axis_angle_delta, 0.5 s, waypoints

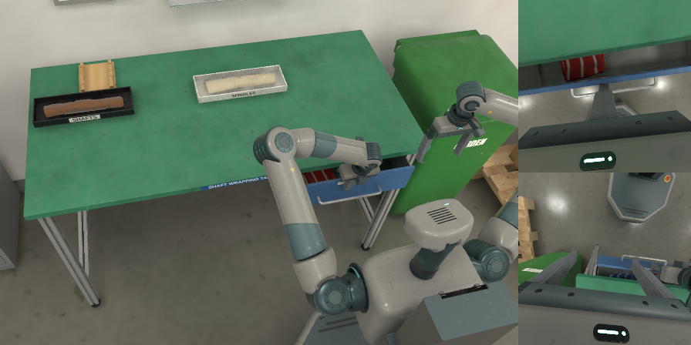R 435 -255 1010, 0 0 -100, 0 100 0, 127. L 505 -4 805, 24 0 -97, 0 -100 0, 0. Base. Camera -380 605 2195, 58 -18 -80, -23 -97 5

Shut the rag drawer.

right position: 0.0 0.0 0.1; rotation: -0.92 0.31 -0.24 0.5; gripper: 12.8
left position: 1.5 0.0 0.2; rotation: -0.21 -0.98 0.01 0.9
base: -0.1 0.0 0.0
